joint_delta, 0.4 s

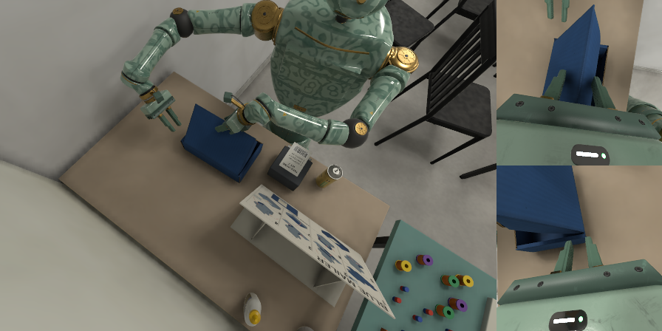R joints 67 74 -55 81 146 -93 -55, 508 -422 137, 21 60 -77, 98 -17 14, 24. L joints 93 -9 -80 76 103 -70 -1, 448 -245 183, 4 -63 -78, -97 17 -19, 49. Torso joints 299. Base. Camera 828 -41 897, -35 -8 -93, -38 92 7

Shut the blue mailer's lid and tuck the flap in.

R608297440278467348631496 L487524461590367549558499 B500500500
